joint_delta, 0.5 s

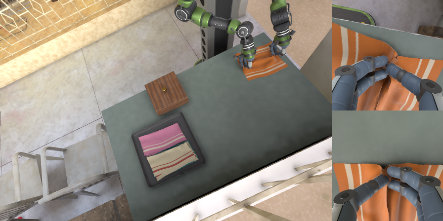R joints -37 -22 110 -29 -59 -131, 341 -81 28, 0 0 -100, -100 5 0, 0, tips 0 -6 142, 12 8 144, -12 7 144. L joints -28 -22 110 -25 -56 -138, 359 115 26, -1 0 -100, 100 9 -1, 0, tips 0 6 141, 12 -8 144, -12 -7 144. Torso joints 720. Base. Camera 883 -607 1081, -43 -2 -90, 39 90 -20

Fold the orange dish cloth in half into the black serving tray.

R500497625527391437500t500513494i500490496m500489495 L502495622528394447500t500488494i500512495m500510496
